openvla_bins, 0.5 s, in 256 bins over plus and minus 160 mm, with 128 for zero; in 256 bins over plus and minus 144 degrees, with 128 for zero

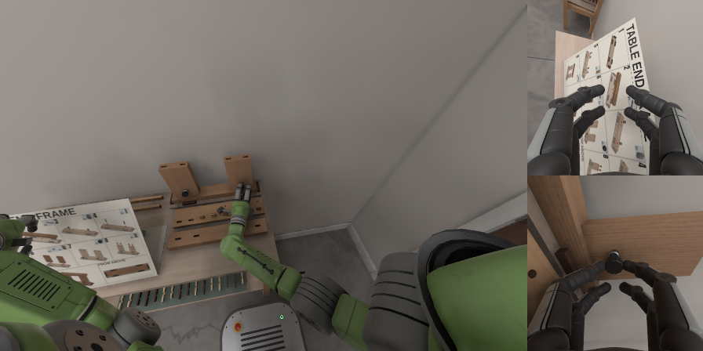R -80 55 771, 10 -74 67, 5 -67 -74, 22, tips 18 -20 146, 18 18 147, -18 14 146, -18 -14 146. L -602 156 429, -61 20 76, -2 -97 24, 29, tips 18 23 147, 18 -23 147, -18 -23 147, -18 22 146. Base. Camera 1557, 0 -66 -75

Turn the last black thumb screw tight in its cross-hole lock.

126 130 131 126 116 138 8 128 139 124 128 115 121 128 116 123 128 140 122 128 128 128 128 128 128 60 128 128 128 128 128 128 128 128 128 128 128 128 128 128 128
